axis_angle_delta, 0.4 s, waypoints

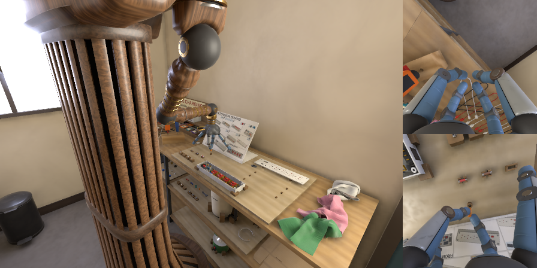R 614 94 78, 0 0 -100, 94 33 -1, 5, tips 0 -12 179, 135 0 167, 0 13 179, -137 0 165. L 495 653 130, 0 0 -100, -98 18 0, 24, tips 0 22 179, 21 0 179, 0 -21 179, -22 0 179. Camera -393 -626 677, 72 58 -37, 63 -78 0

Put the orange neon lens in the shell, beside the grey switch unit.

right position: -12.9 -7.4 2.9; rotation: 0.02 0.04 1.00 8.3; gripper: 0.0; thumb: 0.0 0.3 -0.2; index: 0.0 0.0 0.0; middle: 0.0 -0.5 -0.3; ring: -0.1 0.0 -0.1
left position: -0.1 0.0 0.0; gripper: 2.4; thumb: 0.0 0.0 0.0; index: 0.0 0.0 0.0; middle: 0.0 0.0 0.0; ring: 0.0 0.0 0.0
